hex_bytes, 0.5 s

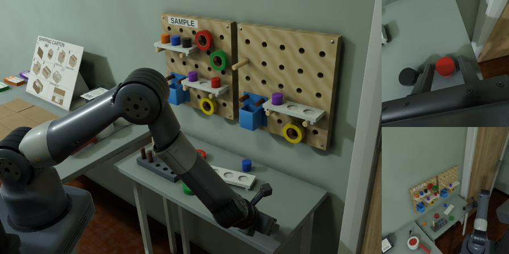R 150 768 807, 48 71 52, 74 -1 -67, 49. Camera 793, -4 48 87, 100 8 0

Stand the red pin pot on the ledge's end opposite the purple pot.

7F58007FD800800800FF0
